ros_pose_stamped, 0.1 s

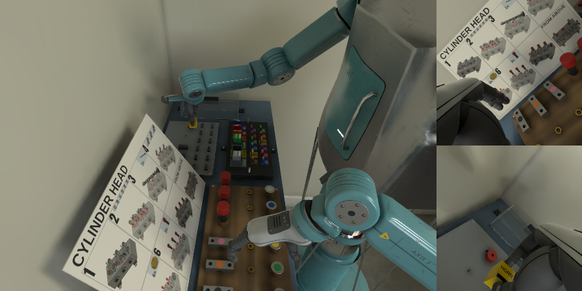R 533 -259 87, 1 1 -100, 10 -100 -1, 12, tips 15 28 124, 15 66 125, 7 44 67. L 306 274 147, -3 0 -100, -100 0 3, 96, tips 15 12 123, 21 -106 124, 4 -106 125. Base. Camera 374 547 647, 6 -76 -64, -100 -8 0
right_pose: {position: {x: 0.5334, y: -0.2587, z: 0.0873}, orientation: {x: -0.999, y: -0.048, z: -0.003, w: 0.003}}
right_gripper: {position: 0.0116}
right_thumb: {thumb_x: 0.0151, thumb_y: 0.0281, thumb_z: 0.1241}
right_index: {index_x: 0.0151, index_y: 0.0657, index_z: 0.1251}
right_middle: {middle_x: 0.0067, middle_y: 0.0439, middle_z: 0.0674}
left_pose: {position: {x: 0.3059, y: 0.2743, z: 0.1473}, orientation: {x: 0.707, y: -0.707, z: -0.010, w: 0.010}}
left_gripper: {position: 0.0960}
left_thumb: {thumb_x: 0.0151, thumb_y: 0.0120, thumb_z: 0.1231}
left_index: {index_x: 0.0212, index_y: -0.1057, index_z: 0.1242}
left_middle: {middle_x: 0.0041, middle_y: -0.1062, middle_z: 0.1253}
base: {forward: 0.0000, left: 0.0000, turn_left: 0.000}

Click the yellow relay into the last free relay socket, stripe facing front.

right_pose: {position: {x: 0.5068, y: -0.2447, z: 0.0953}, orientation: {x: -0.986, y: -0.170, z: 0.000, w: -0.001}}
right_gripper: {position: 0.0000}
right_thumb: {thumb_x: 0.0161, thumb_y: 0.0423, thumb_z: 0.1202}
right_index: {index_x: 0.0172, index_y: 0.0513, index_z: 0.1210}
right_middle: {middle_x: 0.0066, middle_y: 0.0439, middle_z: 0.0651}
left_pose: {position: {x: 0.3058, y: 0.2742, z: 0.1473}, orientation: {x: 0.707, y: -0.707, z: -0.010, w: 0.010}}
base: {forward: 0.0000, left: 0.0001, turn_left: 0.000}
